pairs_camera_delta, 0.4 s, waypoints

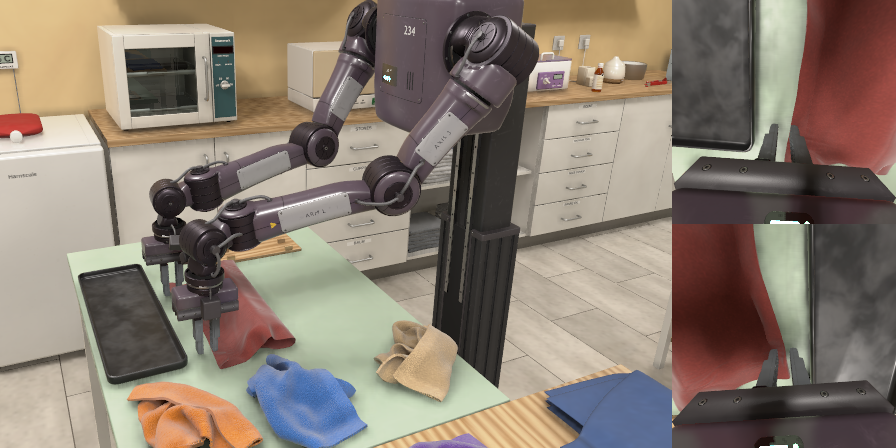R -354 140 1404, -4 93 36, -89 13 -43, 16. L -240 225 1203, -4 93 37, 90 -13 43, 16. Base. Camera 1482, 2 -93 -38

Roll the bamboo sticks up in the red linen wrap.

R: position x=-9 y=-18 z=-12 rotation rx=-2.3 ry=-1.9 rz=+4.6 | L: position x=-11 y=-18 z=-13 rotation rx=-2.2 ry=-2.1 rz=+4.6 | base forward=+0 left=+0 turn_left=+0.0
